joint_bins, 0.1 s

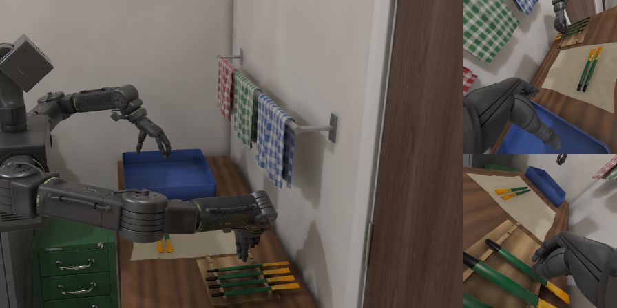R joints 89 41 -100 63 130 -66 -74, 596 -217 54, 0 0 -100, 10 100 0, 2, tips 12 32 105, 20 47 105, 5 47 105, -9 34 56, -18 33 50. L joints 76 83 -61 127 92 -66 10, 430 270 182, 0 0 -100, -82 57 0, 81, tips 13 10 103, 18 -89 104, 3 -90 105, -11 -90 102, -24 -88 86. Torso joints 612. Base. Camera 205 -1436 781, 26 91 -33, 96 -27 2

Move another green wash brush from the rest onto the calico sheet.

130 125 126 126 125 126 130 27 128 128 128 128 128 128 128 128 128 128 128 128 128 128 128 128 128 128 128 128 128 128 255 128 128 128 128 128 128 128 128 128 128 128 128 128 128 128 128 128 128 128
